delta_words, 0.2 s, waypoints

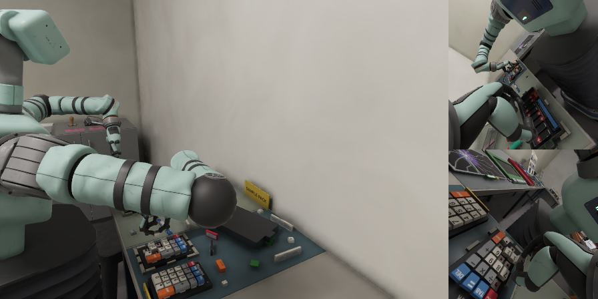R -177 446 637, -1 100 0, -88 0 -48, 5, tips 15 26 90, 15 50 92, 5 37 55. L -402 342 958, 0 100 0, -55 0 83, 17, tips 14 -19 91, 14 -60 92, 5 -37 62. Base. Camera 1297, 1 30 95, 100 -2 0

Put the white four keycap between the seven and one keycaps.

R right 2 down 12 near 2 tipaway 0 close 5t500504499i500497498m500500500 L right 0 tipaway 0 open 1t500501500i499500501m500500499 B500500500
